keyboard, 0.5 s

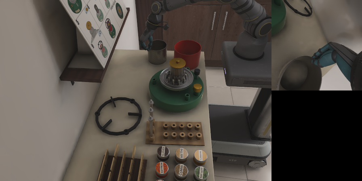R 9 684 978, 16 98 7, -92 18 -36, 0, tips 12 33 104, 19 43 105, 6 43 104. Base. Camera 775, -6 71 70, 100 9 0

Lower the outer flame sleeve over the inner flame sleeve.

> thumb 1 0 0 index 0 -2 0 middle 0 -1 0
